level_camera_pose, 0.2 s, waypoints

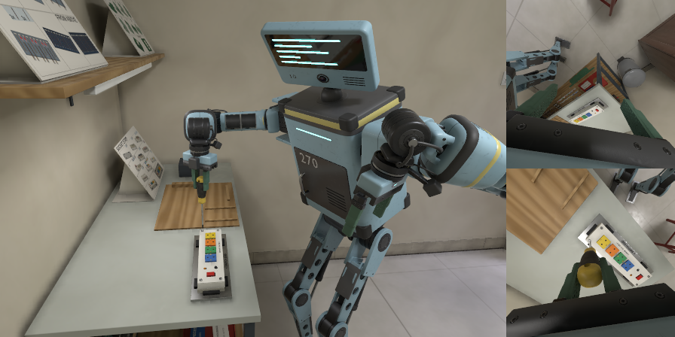R -175 482 1103, 0 100 0, 90 0 -44, 31. L 241 352 639, -17 97 19, -74 0 -67, 110. Base. Camera 715, 1 35 94, 100 -2 0
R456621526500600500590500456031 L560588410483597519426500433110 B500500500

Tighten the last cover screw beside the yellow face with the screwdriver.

R456622526500600500590500456022
